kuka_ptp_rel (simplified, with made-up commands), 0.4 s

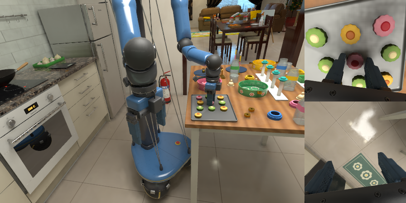R joints 37 29 85 0 -114 -37, 491 -525 201, 0 0 -100, 0 100 0, 94. L joints -30 7 85 0 -92 42, 425 13 22, 0 0 -100, -20 98 0, 43. Torso joints 803. Base. Camera 800 -799 519, -63 61 -48, 73 68 -10

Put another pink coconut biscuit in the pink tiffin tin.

L: PTP_REL {A1 -0.03, A2 -0.14, A3 0.30, A4 0.00, A5 -0.16, A6 0.03}
L: GRIP(33.6)
